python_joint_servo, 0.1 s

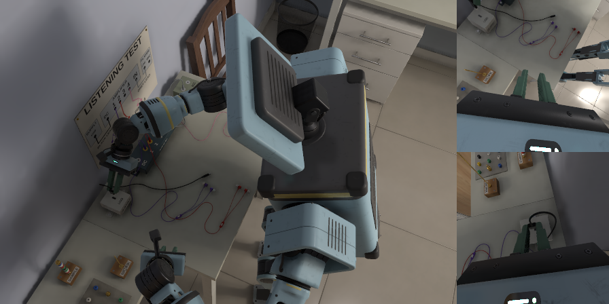R joints 85 7 -65 51 84 -58 -44, 643 42 95, 17 63 -76, 97 -26 0, 15. L joints 60 71 -38 122 104 -73 136, 396 255 203, 4 -58 -81, -100 -8 0, 22. Torso joints 451. Base. Camera 204 611 1400, 5 -51 -86, -99 -15 2
right.servo_j([1.486, 0.116, -1.134, 0.894, 1.464, -1.006, -0.774])
right.gripper.move(0.015)
left.servo_j([1.053, 1.248, -0.671, 2.133, 1.807, -1.275, 2.368])
left.gripper.move(0.022)
torso.move(0.451)
base.move(0.000, 0.000, 0.000)

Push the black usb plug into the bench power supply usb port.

right.servo_j([1.486, 0.116, -1.134, 0.894, 1.464, -1.006, -0.773])
right.gripper.move(0.000)
